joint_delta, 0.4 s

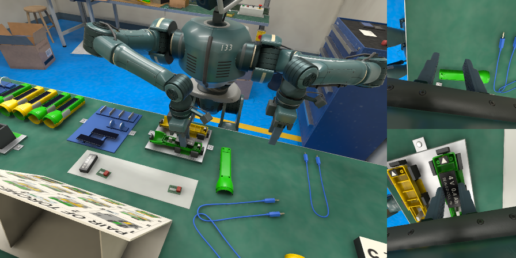R joints 108 17 -105 98 -69 74 -14, 409 2 59, -7 9 -99, 100 -1 -7, 25. L joints 120 65 -103 120 -72 96 -35, 369 271 134, 0 0 -100, 100 1 0, 44. Torso joints 257. Base. Camera 894 137 571, -72 -16 -67, -27 96 6

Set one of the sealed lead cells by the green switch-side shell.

R510492484527460481536495 L500499500498500500499500
